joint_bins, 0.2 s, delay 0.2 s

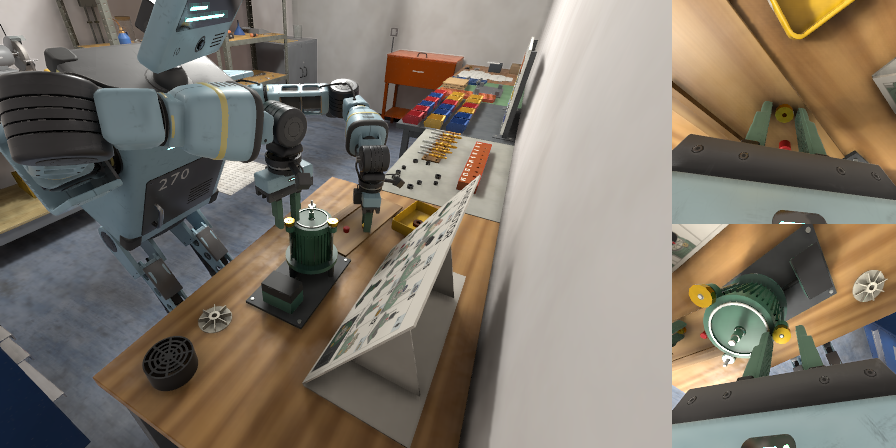R joints 149 19 -110 101 -63 76 -90, 468 -53 176, 0 1 -100, -29 -96 -1, 32. L joints 125 40 -107 93 -86 75 83, 550 221 23, 0 -1 -100, 50 -87 1, 32. Torso joints 377. Base. Camera 821 -519 579, -37 73 -58, 88 47 4

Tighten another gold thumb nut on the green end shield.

128 128 128 128 128 128 128 73 128 128 128 127 128 128 128 74 128 128 128 128
